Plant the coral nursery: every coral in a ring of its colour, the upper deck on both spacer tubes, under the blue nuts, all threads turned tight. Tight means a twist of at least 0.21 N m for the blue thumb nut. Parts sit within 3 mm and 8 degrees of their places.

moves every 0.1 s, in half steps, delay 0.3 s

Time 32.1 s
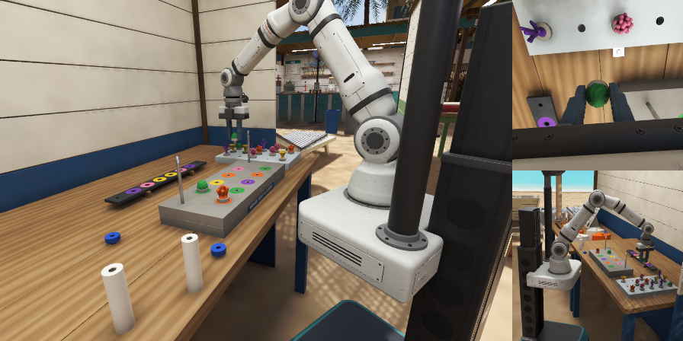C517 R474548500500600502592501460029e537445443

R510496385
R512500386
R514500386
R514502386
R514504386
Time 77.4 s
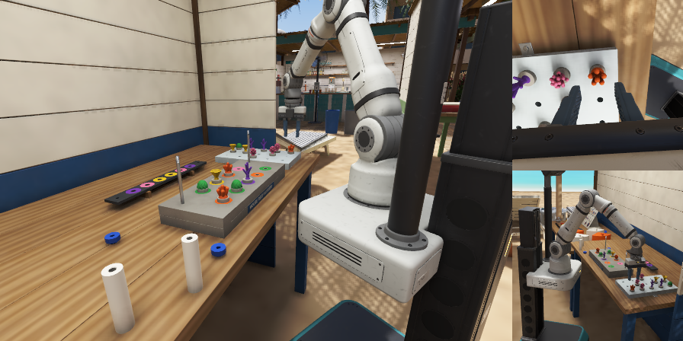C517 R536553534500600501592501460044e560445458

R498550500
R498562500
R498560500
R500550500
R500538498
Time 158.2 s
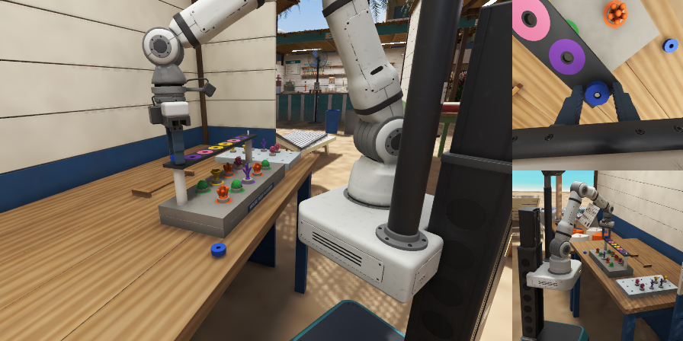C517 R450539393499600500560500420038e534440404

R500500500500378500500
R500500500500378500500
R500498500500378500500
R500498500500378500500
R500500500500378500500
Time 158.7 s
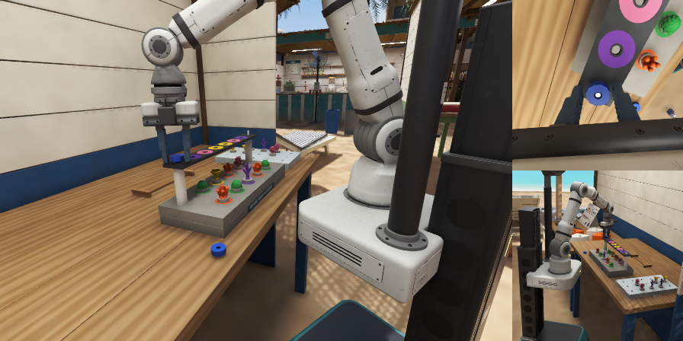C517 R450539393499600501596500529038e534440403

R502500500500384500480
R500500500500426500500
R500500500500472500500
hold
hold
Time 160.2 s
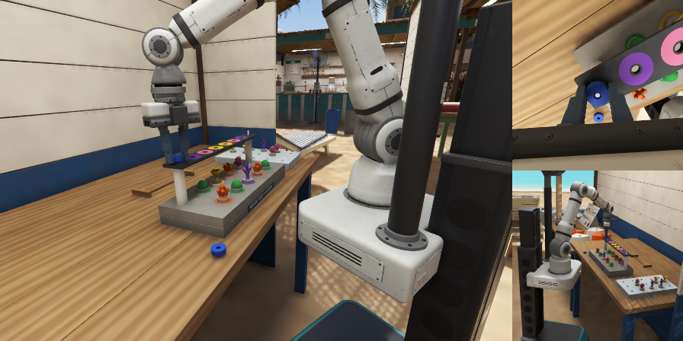C517 R450539393499600500588500548028e534440403

R500500500500622500500
R500500500500622500500
R500500500500624500500
R500500498500624500500
R500500498500622500500
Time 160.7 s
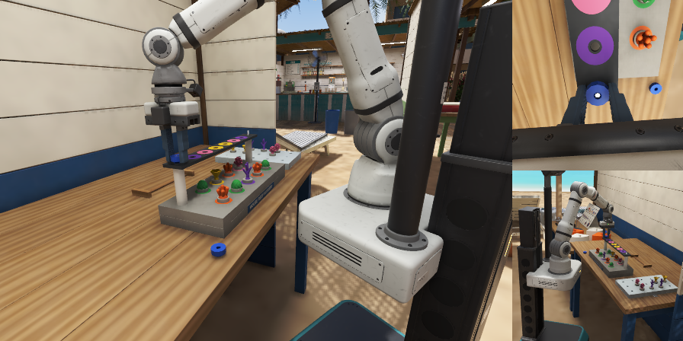C517 R450539393499600500588501453028e534440404

R500500498500622500500
R500500498500624500500
R500500498500624500500
R500500498500622500500
R500500498500622500500
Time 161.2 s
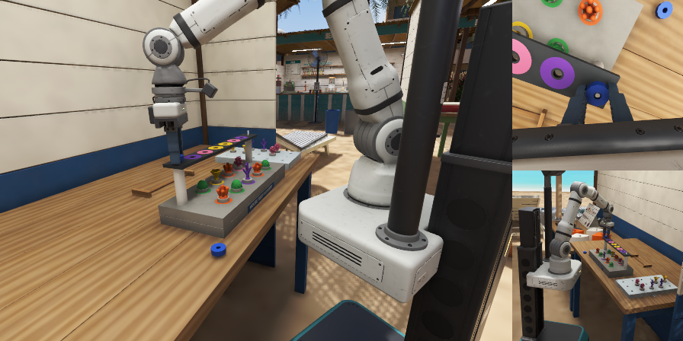C517 R450539393499600500497500400028e534440403

R500500498500624500500
R500500498498624500500
R500500498498622500500
R500500498498622500500
R500500498498624500500
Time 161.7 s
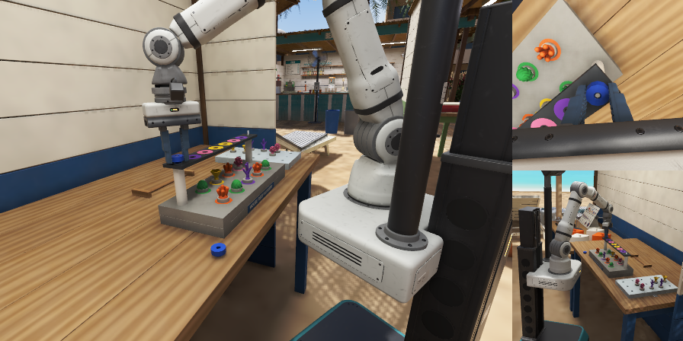C517 R450539393499600501405499469028e534440403

R500500498498624500500
R500500498498622500500
R500500498498614500500
R500500498498574500500
R500500498498530500500
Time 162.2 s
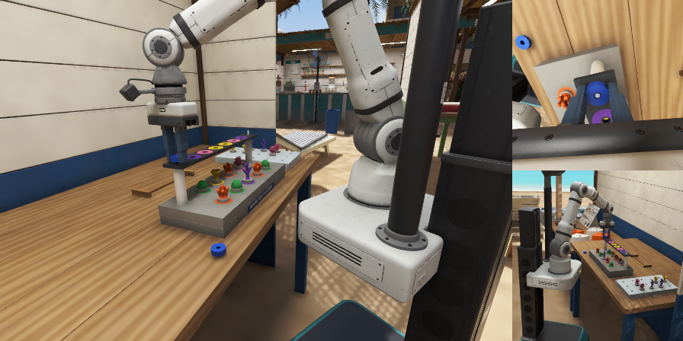C517 R450539393499600501422499563028e534440403

hold
hold
R500500498500500500511
hold
hold
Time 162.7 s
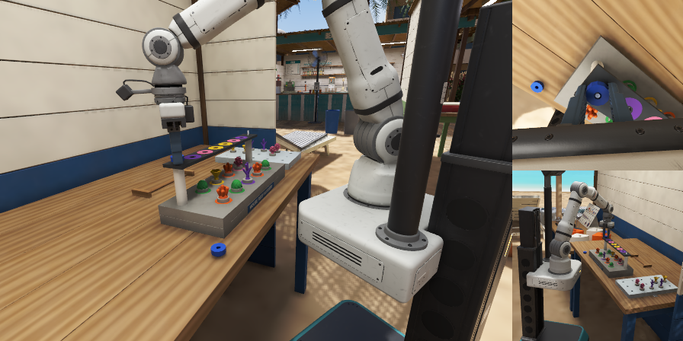C517 R450539393499600501467499594028e534440403

R500500502498498500500
R500500502498490500500
R500500500500452500500
R500500500500410500500
R500498500500386500500
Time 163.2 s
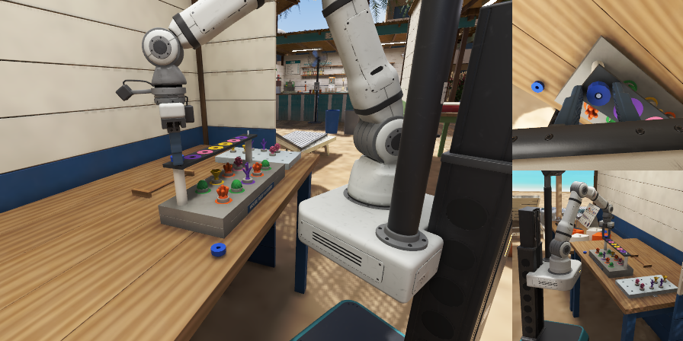C517 R450540393499600501466499594039e534440403

R500498500500382500500
R500500500500382500500
R500500500500382500500
R500500500500382500500
R500500500500380500500
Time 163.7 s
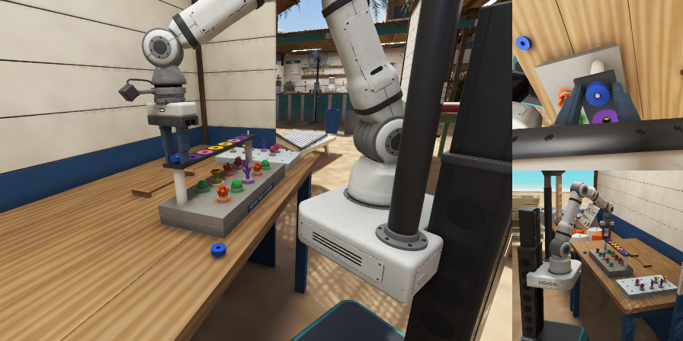C517 R450539393499600501407499536039e534440403

R500500500500380500500
R500500500500382500500
R500500500500382500500
R500500500500382500500
R500500500500382500500
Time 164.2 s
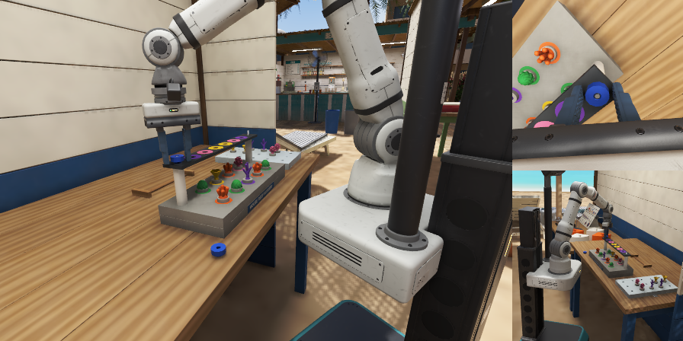C517 R450540393499600501424500435039e534440403

R500498500500382500500
R500498500500380500500
R500500500500380500500
R500500500500382500500
R500500500500382500500
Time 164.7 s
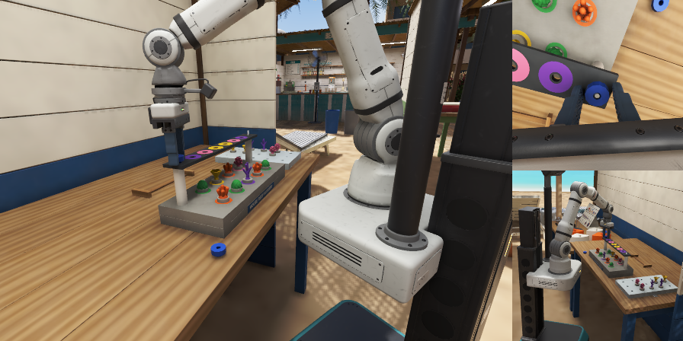C517 R450539393499600500520500402039e534440403

R500500500500382500500
R500500500502382500500
R500500500502382500500
R500498500500388500480
R500500500500428500500
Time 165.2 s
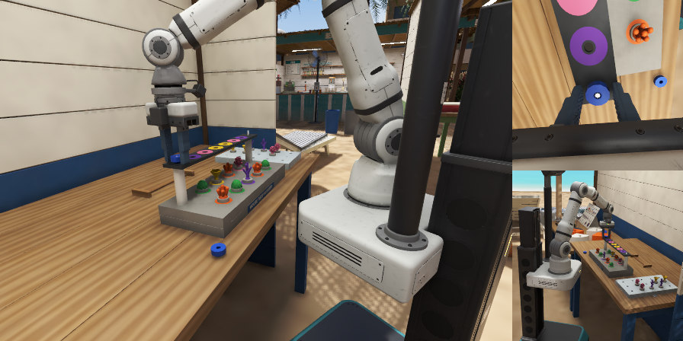C517 R450540393499600500596501471039e534440403

R500500500500472500500
hold
hold
hold
R500498500500508500500
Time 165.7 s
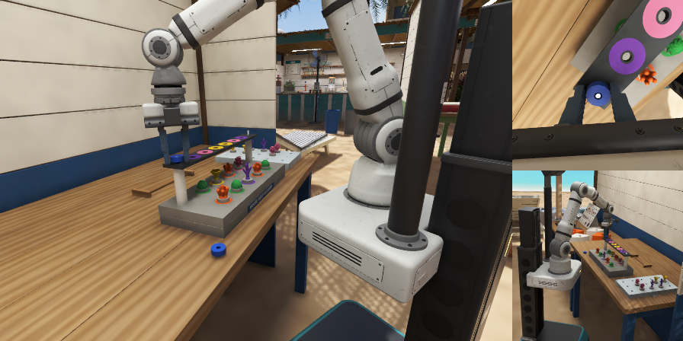C517 R450540393500600501594500534028e533440403

R500498500500544500500
R500498500500582500500
R500498500500604500500
R500498500500608500500
R500498500500608502500
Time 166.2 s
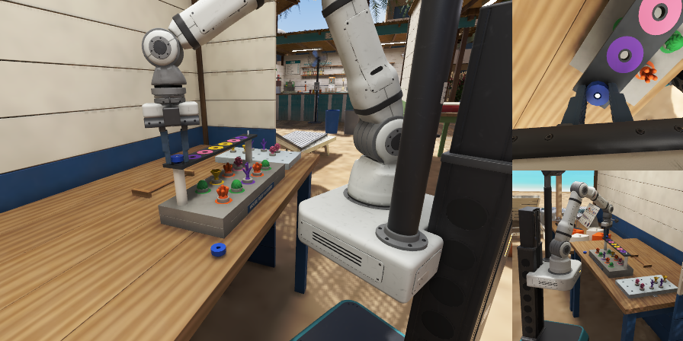C517 R450540393500600501598500522027e534440403

R500498500500606502500
R500498500500606500500
R500500500500608500500
R500500500500608500500
R500500500500608500500
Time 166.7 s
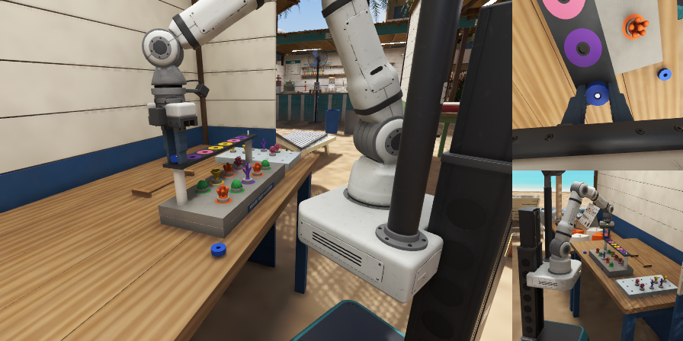C517 R450540393499600500568501427027e534440403

R500500498500608500500
R500500498500608500500
R500500498500608500500
R500500498500602500500
R500500498500568500500
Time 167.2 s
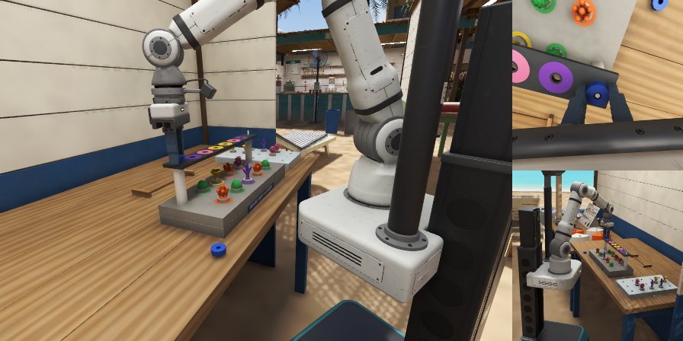C517 R450540393499600500487500401027e534440403

hold
hold
hold
R500500498498530500500
R500500498498558500500
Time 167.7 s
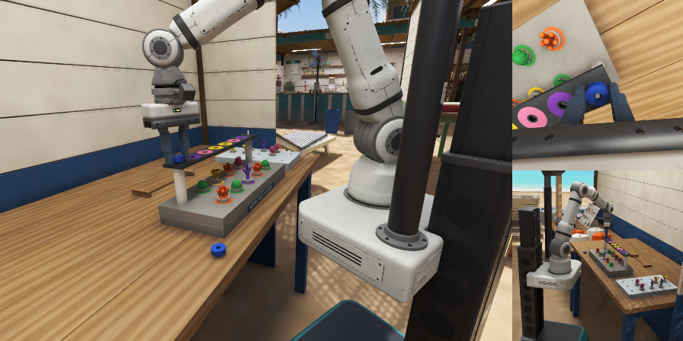C517 R450540393499600501429500430029e534440403

R500500500500570500500
R498500500500570500500
R500500500500570500500
R500500500500570500500
R500498498500570500500
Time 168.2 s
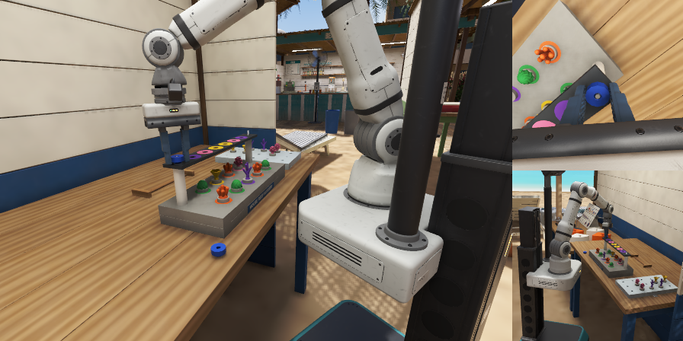C517 R450540393499600500410500456029e534440403

R500498500500572500500
R500500500500572500500
R500500500500566500500
R500500500500542500500
hold
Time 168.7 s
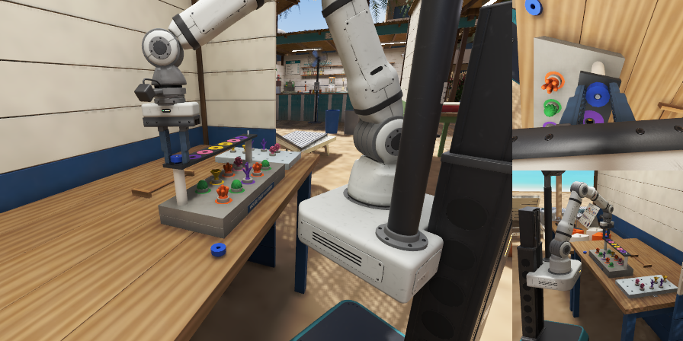C517 R450540393499600500403499523030e534440403

hold
hold
R500500500500530500500
R500500500500554500500
R500500500500546500500
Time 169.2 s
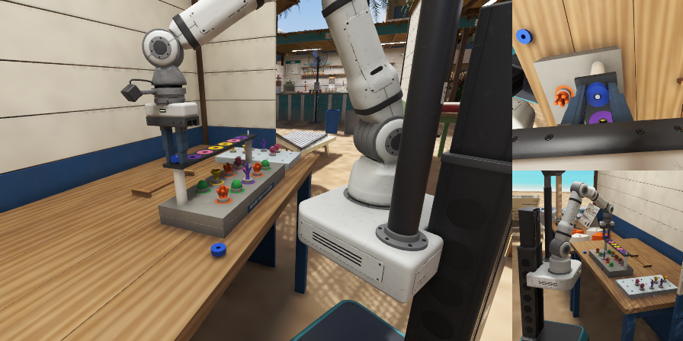C517 R450540393499600500411499546027e534440403

hold
hold
hold
R500500500500502500513
hold
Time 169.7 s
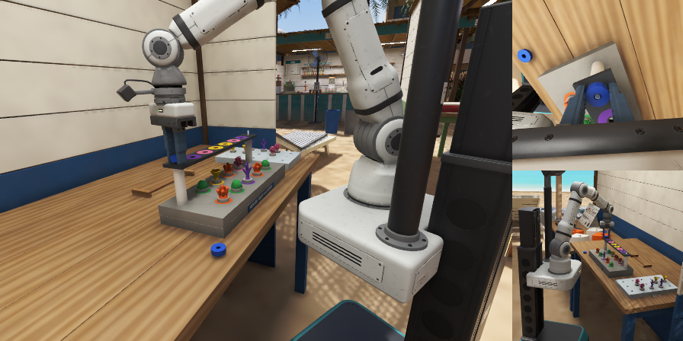C517 R450540393499600500426499567029e534440403

hold
hold
hold
hold
R502480500
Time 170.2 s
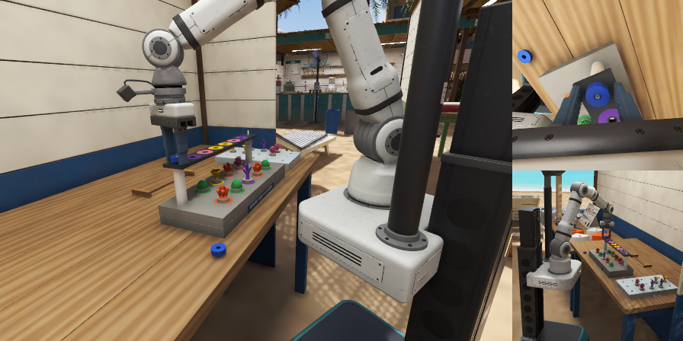C517 R450540393499600500427499568042e534440403

R503462497500496500500
R511450486500480500500
R523456473500458500509
R535472455500432500500
R546492443500414500500
R552510438500404498500
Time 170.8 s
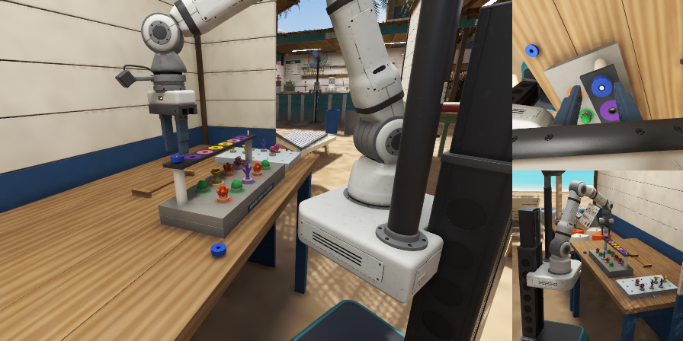C517 R452532391499600500420499561042e537439403

R554522437500400498500
R552532434500398500500
R552542434500400500500
R550556438500404500500
R546570445498412500500
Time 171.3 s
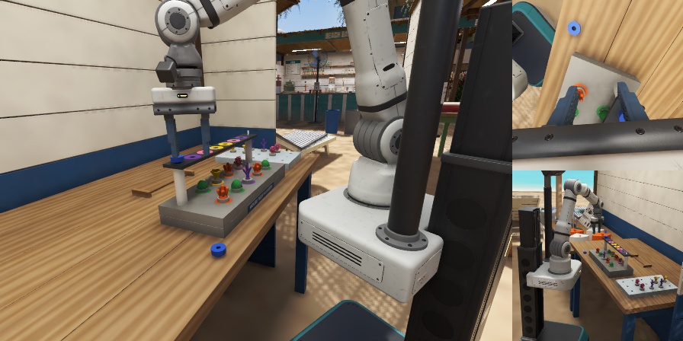C517 R465534374499600501403499475051e546436399

R537584457498432500500
R526588469498454500500
R512574482500474500500
R504552493500488500500
R502526500
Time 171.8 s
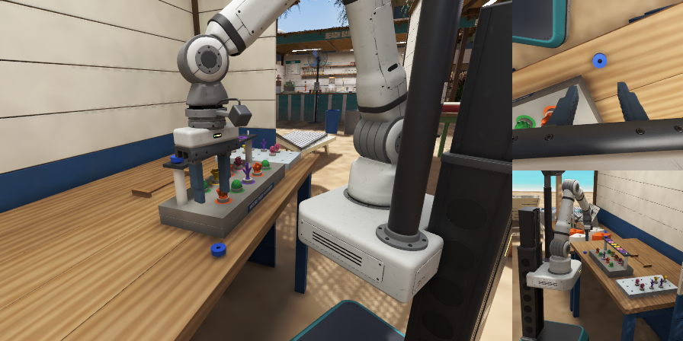C517 R476553361499600500442500419051e543438393

R500508500
hold
R500500500
R500502500
R498520500
R497540497
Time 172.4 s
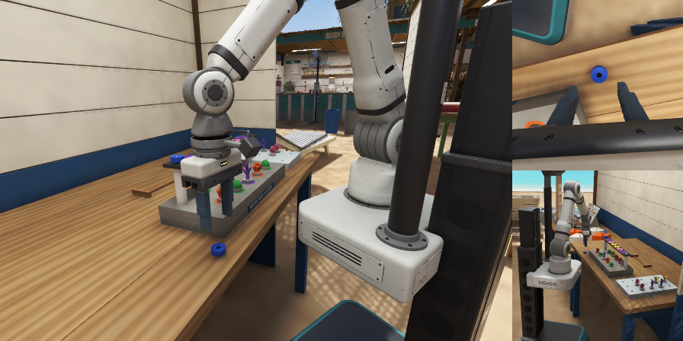C517 R476560360499600500446500416051e539440391

R497560497
R500570498
R500560500
R500540500
R500518500
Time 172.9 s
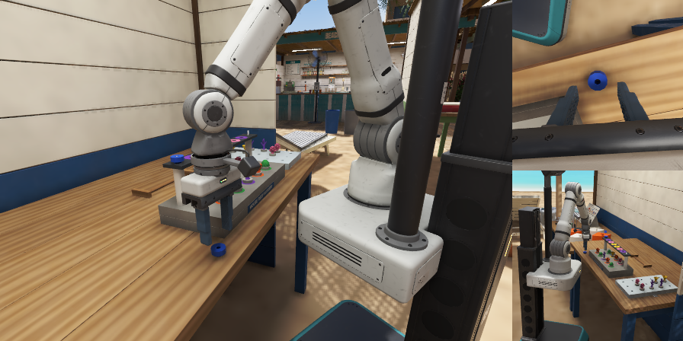C517 R476572359499600500446500416051e532444387

hold
hold
R500500500500500500470
hold
hold
hold
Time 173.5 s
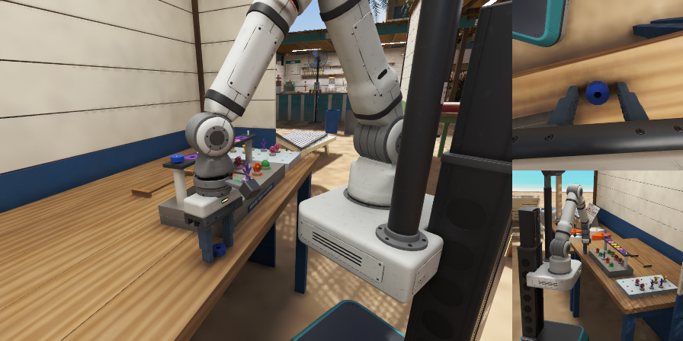C517 R476577359499600500446500416051e529446385

hold
hold
hold
hold
R500478500
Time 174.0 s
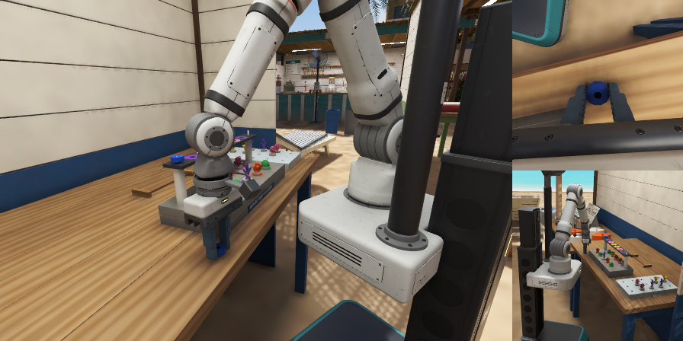C517 R476577359499600500446500416029e528446385

R501454504500498500500
R503426521500486500500
R504412542500472500500
R507412567500456500500
R509422584500446498500
R509434594500438498500
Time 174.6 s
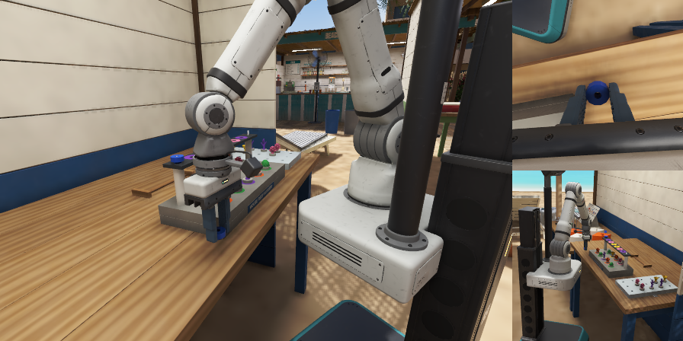C517 R476564363499600500455499411029e538440391

R509444601502432500500
R512452608502428500500
R511456609502426500500
R509462611502426500500
R510466613502426500500
